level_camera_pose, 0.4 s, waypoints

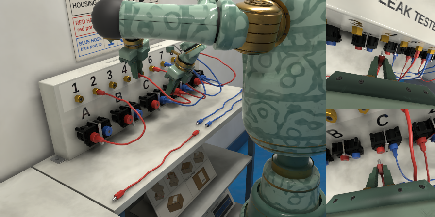R 1 406 1102, -41 86 30, 59 0 80, 15. L -113 321 1076, -2 94 34, 58 -26 77, 15. Base. Camera 554, -3 40 92, 100 6 0
R500601525459586530559500580015 L472580519498594534558474577015 B500500500

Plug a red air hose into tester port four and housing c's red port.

R498611527459586530559500581000 L472582520498594534558474577000
